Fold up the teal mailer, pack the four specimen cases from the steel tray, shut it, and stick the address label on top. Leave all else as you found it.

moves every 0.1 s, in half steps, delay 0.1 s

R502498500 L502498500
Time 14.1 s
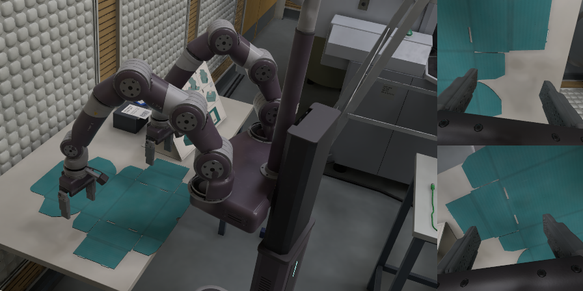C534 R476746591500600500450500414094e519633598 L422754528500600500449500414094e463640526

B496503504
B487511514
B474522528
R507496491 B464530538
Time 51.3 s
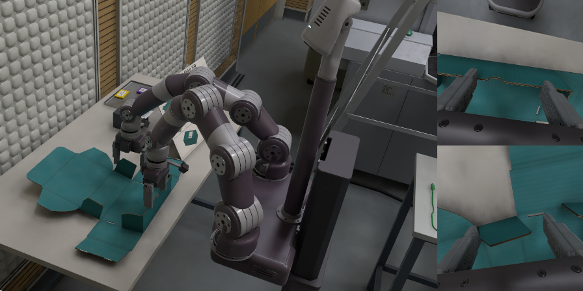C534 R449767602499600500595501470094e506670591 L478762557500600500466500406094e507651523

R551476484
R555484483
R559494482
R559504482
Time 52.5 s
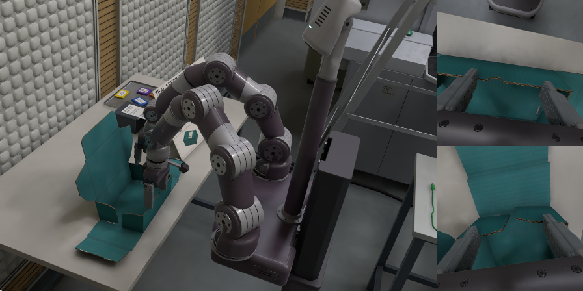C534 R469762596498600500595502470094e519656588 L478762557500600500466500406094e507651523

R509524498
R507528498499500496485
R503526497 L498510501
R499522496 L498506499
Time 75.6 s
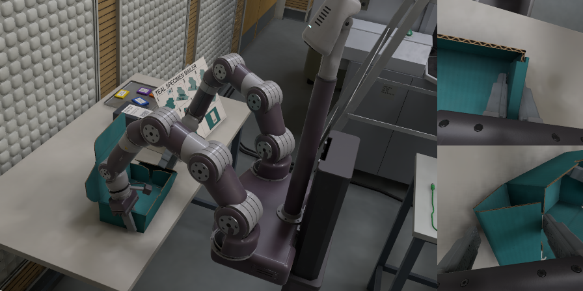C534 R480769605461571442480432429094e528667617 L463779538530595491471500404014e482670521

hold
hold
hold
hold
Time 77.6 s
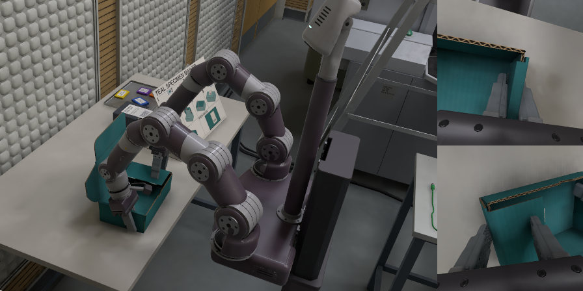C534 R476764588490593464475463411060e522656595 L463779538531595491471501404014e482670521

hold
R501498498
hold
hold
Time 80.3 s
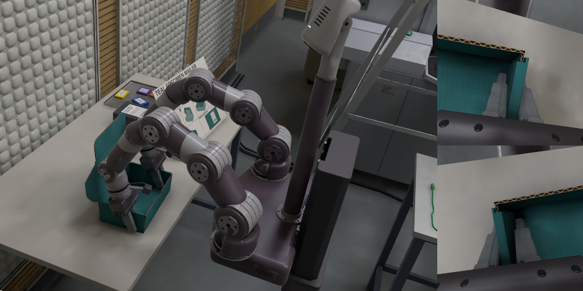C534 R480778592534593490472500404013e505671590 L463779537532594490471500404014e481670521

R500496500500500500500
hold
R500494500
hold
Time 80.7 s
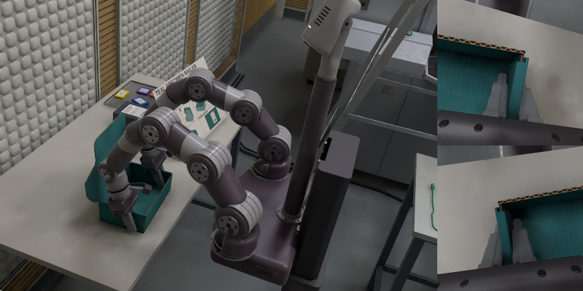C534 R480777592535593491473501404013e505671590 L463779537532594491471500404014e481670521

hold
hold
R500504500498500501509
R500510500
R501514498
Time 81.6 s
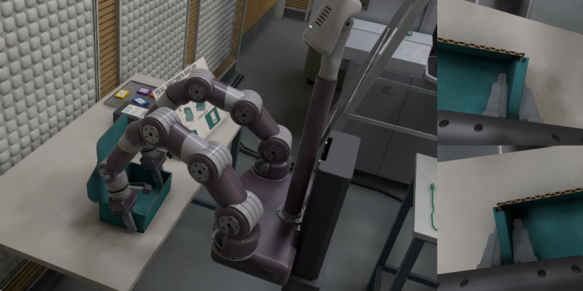C534 R480779592532594491473500404014e505672590 L463779537532594491471500404014e481670521

hold
R507518498
hold
R507516498496500491526 L507512496496500491526
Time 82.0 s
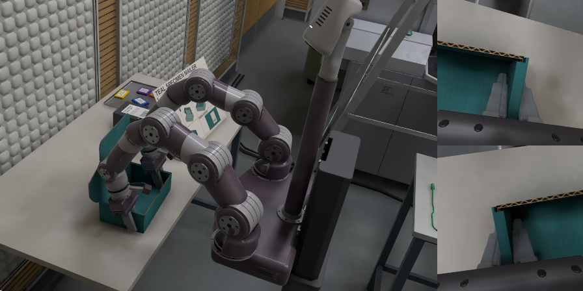C534 R480780592530595491473500404014e505672590 L463779537532594491471500404014e481670521

R505508497 L506502495
R500492500498500493500 L501488496497500495500
R493458502504500509500 L492456500504500514500
R486422504510500530500 L484420504511498532500
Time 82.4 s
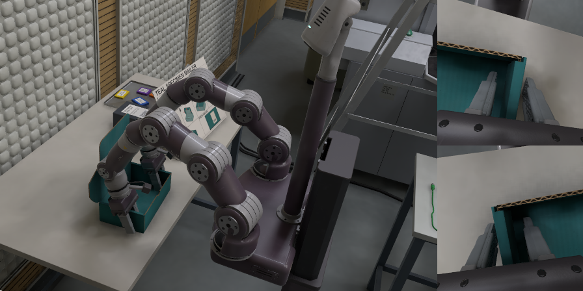C534 R479779593530595491473500404040e505671590 L463778537532594490471500404040e481670521

R487398502512500543500 L484398504512496543500
R493394508512506543540 L487396496512502545500
R520392533511534528540 L492400464510524530500
R555398560505566510536 L503410426505550510500
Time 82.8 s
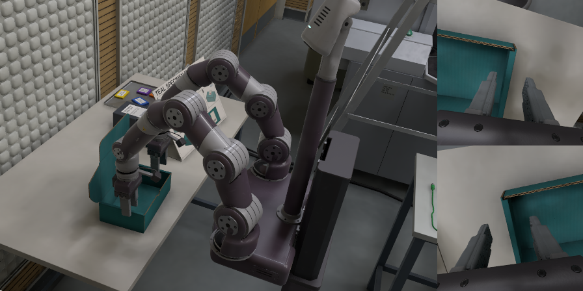C534 R476758594501600499469500405073e521653587 L459757537502600500470500405040e497652513

R588412576500586500500 L509434390500564500500
R609432582499590498500 L515460371499568498500
R621444585499590498500 L519476362499566498500
R616450582501584496500 L521482358498566499500
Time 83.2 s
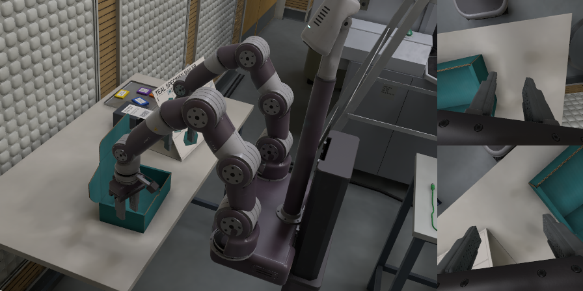C534 R494741610498600499421498438094e542640589 L461745514501600501432501427040e508641499

R575468551501554496500 L519482358498568499500
R530488519501522496500 L516484367498564499500
R505500504 L511490414498540499500
L504498464496516499500
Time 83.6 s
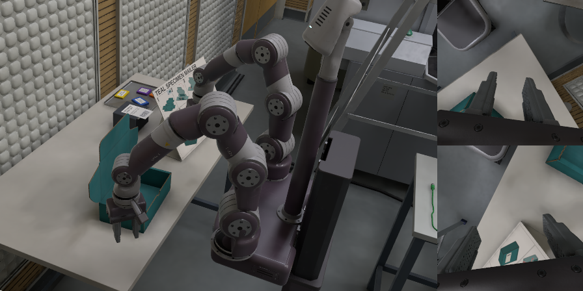C534 R507735619499600500406499467094e554636589 L464741487500600501407501463040e515638489

hold
hold
hold
hold
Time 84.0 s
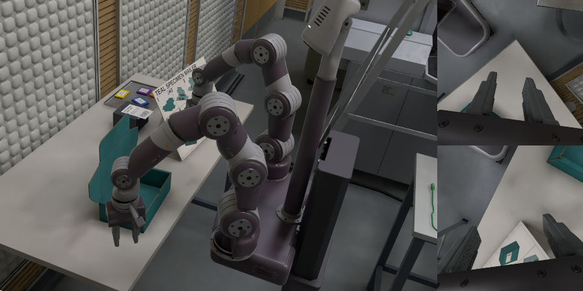C534 R507736620500600500406500466094e554636589 L464741485501600500406501466040e516638488

L503500497
R502500499
hold
hold
hold
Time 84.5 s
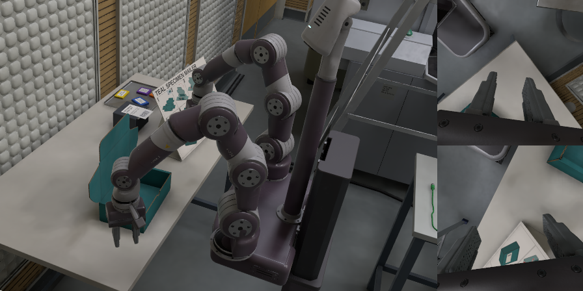C534 R507736619500600500406500466094e554636589 L464742485501600500406501466040e516638488

R502496501e498494499 L502496499
R502486501e498482501 L502486499e498486499
R502472499e498470501 L502472499e498474499
R502460499e498460501 L502460501e498460499
R502448499e500452500 L502448501e500452500
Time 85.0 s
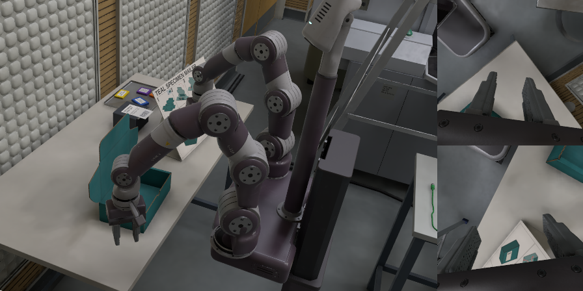C534 R507733619500600500406500466094e554633589 L464739485501600500406501466040e516635488

R502440501e503448497 L502440501e504448499
R502440501e505450497 L502440499e506450500
R502446501e502452499 L502446499e502452501
R502450501e500452500 L502450499e498452499
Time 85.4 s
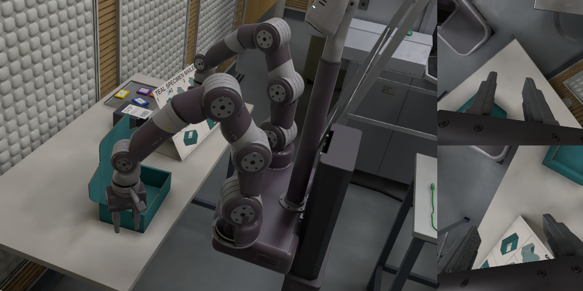C534 R507721619500600500406500466094e554623589 L464727485501600500406501466040e517625488

R502452501e498452501 L500452500e498454499
R501452498e498452501 L500452500e498454499
R501454498e498454501 L502454501e498454499
R502454499e500454500 L502454499e498454499
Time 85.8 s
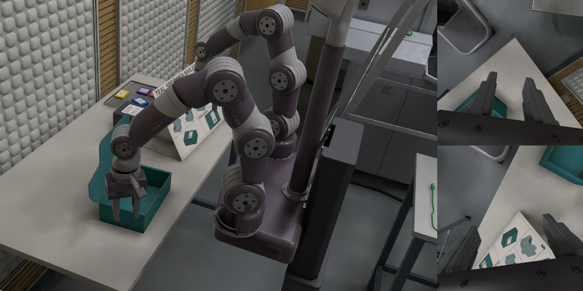C534 R507712619500600500406500466094e554613589 L464718485501600500406501466040e517615488

R502454501e500454500 L502454501e498454499
R502460501e497456503 L502458501e494456500
R502472501e493462504 L502472501e490464499
R502486501 L502486499
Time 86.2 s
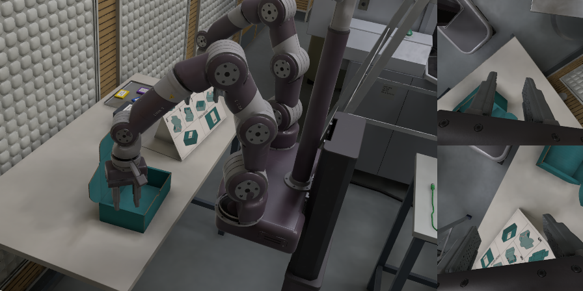C534 R507702619500600500406500466094e554603589 L464708485501600500406501466040e516605488

hold
hold
hold
hold
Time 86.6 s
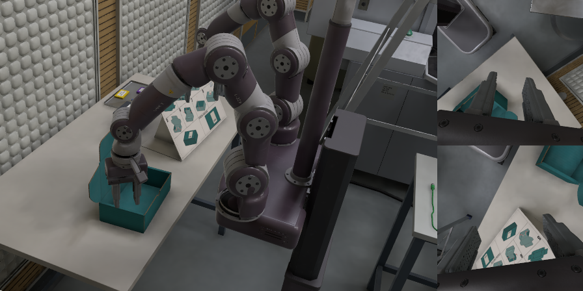C534 R507701620500600500406500466094e553601589 L464706485501600500406501466040e516603488

hold
B500496504
B500487513
L501498502 B501476523
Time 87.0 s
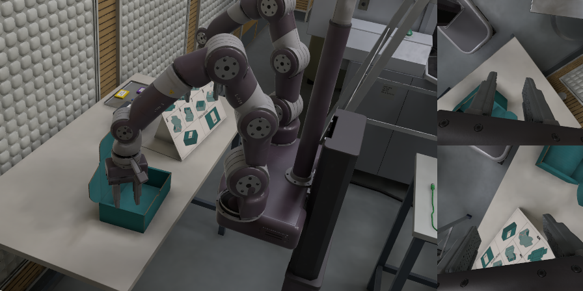C534 R507701619500600500406500466094e554601589 L465707484501600500406501465040e516603488

B501466533
B501458541
B502449550
B503442557
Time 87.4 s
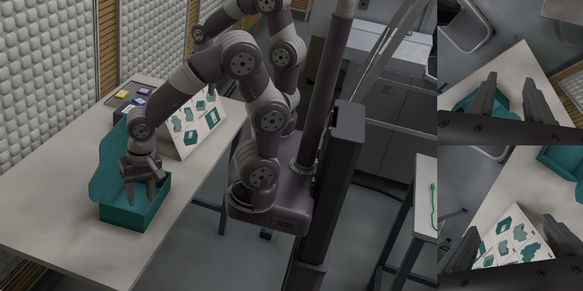C534 R502701627500600500410500456094e552601600 L474706489501600500410501456040e524603496

B504437562
B504433566
B505429570
B505429571
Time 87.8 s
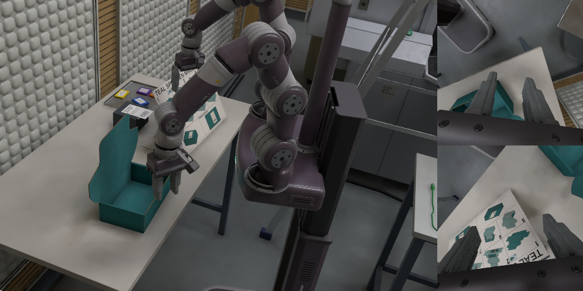C534 R492701639500600500419500441094e546601621 L490706498501600500420501440040e537603513

B505429571
B504431568
B504433565
B503438561
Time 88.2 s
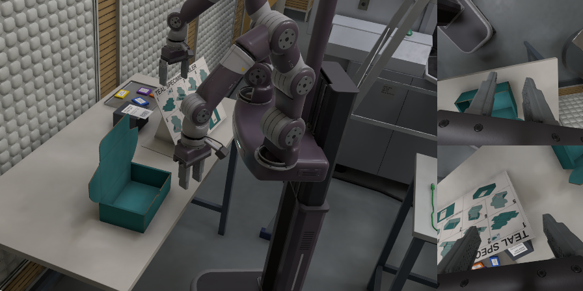C534 R479701651500600500433500426094e535601643 L505706512501600500433501426040e548603536

B503445555
B502453547
B502461538
B501471529
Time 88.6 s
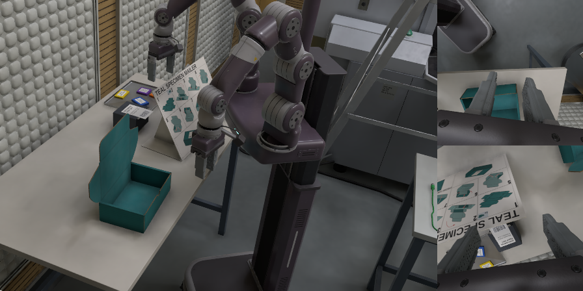C534 R467701657500600500445500416094e524601659 L514706524501600500445501416040e553603555

B501481519
B500491509
hold
hold
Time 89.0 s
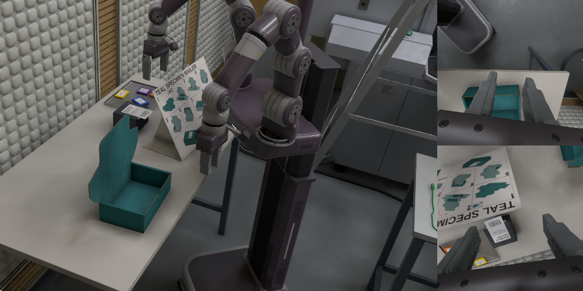C534 R463701659500600500449500414094e518601665 L516706528501600500449501414040e554603562

hold
hold
hold
R482510556500502500500
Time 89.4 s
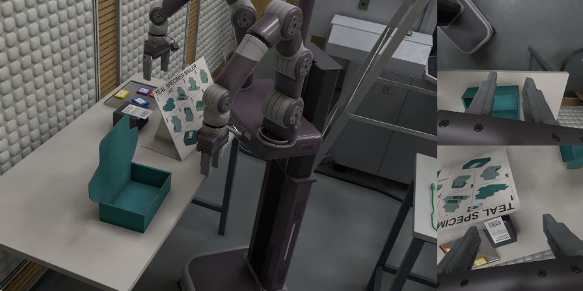C534 R464701658500600500449500414094e519601665 L517706527501600500449501414040e554603562

R466520607500506500500
R457528633500508500500
R458532634500508500500
R462538634503506501500
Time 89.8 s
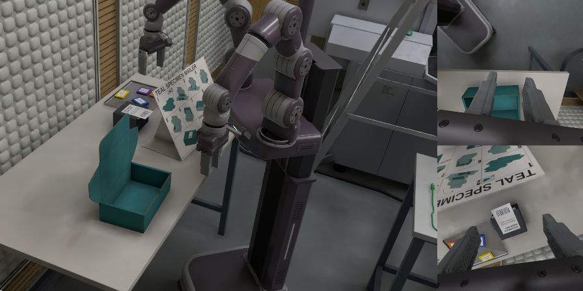C534 R456705679500600499446499416094e511603670 L517706527501600500449501414040e554603562

R469544632503506501500
R475554628503508501500
R479564625503508501500
R485572621504508502500
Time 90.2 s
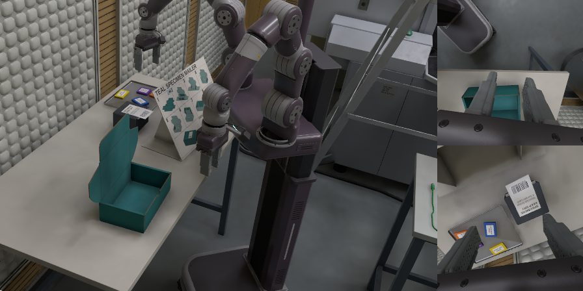C534 R450715705501600498441499419094e499611683 L516706527501600500449501414040e554603562

R490578618504506502500
R493584615503506501500
R496586612503508501500
R497588613502508503500
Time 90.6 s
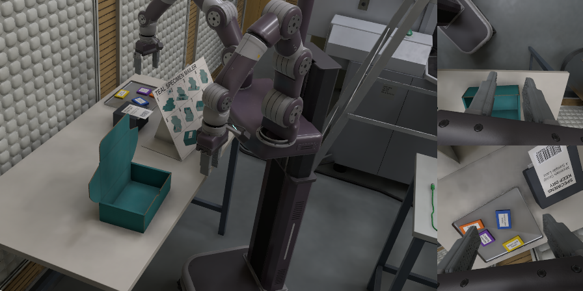C534 R447732729501600499438500422094e490625699 L516706527501600500449501414040e554603562

R497582606502506503500
R500552568503504501500
hold
R502498503
